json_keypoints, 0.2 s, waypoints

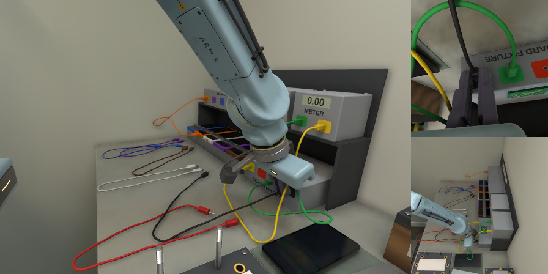R 696 -154 55, 41 0 -91, 1 100 1, 9. Base. Camera 380 -433 275, 44 85 -28, 89 -45 2
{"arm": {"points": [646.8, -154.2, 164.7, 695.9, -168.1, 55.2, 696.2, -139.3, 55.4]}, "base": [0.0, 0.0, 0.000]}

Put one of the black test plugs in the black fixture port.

{"arm": {"points": [652.6, -153.9, 164.6, 702.0, -163.4, 55.2, 702.2, -143.4, 55.4]}, "base": [0.0, -0.2, 0.000]}
